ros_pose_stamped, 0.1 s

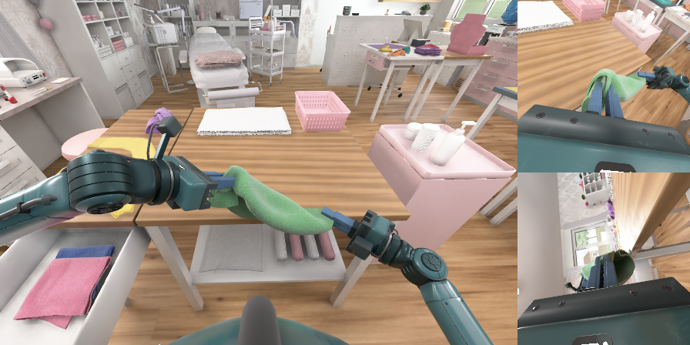R 437 -166 876, 61 79 5, 2 5 -100, 3. L 426 67 999, 60 -61 -52, -70 -71 2, 8. Base. Head 0 40. Camera 114 0 1281, 77 0 -64, 0 -100 0
right_pose: {position: {x: 0.4370, y: -0.1663, z: 0.8755}, orientation: {x: -0.651, y: 0.224, z: -0.229, w: 0.688}}
right_gripper: {position: 0.0030}
left_pose: {position: {x: 0.4257, y: 0.0673, z: 0.9987}, orientation: {x: 0.809, y: -0.325, z: 0.449, w: 0.195}}
left_gripper: {position: 0.0077}
base: {forward: 0.0000, left: 0.0000, turn_left: 0.000}
head: {pan: 0.002, tilt: 0.700}

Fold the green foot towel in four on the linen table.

right_pose: {position: {x: 0.4328, y: -0.1682, z: 0.8687}, orientation: {x: -0.660, y: 0.213, z: -0.251, w: 0.676}}
right_gripper: {position: 0.0000}
left_pose: {position: {x: 0.4228, y: 0.0693, z: 0.9848}, orientation: {x: 0.807, y: -0.334, z: 0.446, w: 0.195}}
left_gripper: {position: 0.0050}
base: {forward: 0.0001, left: 0.0000, turn_left: 0.000}
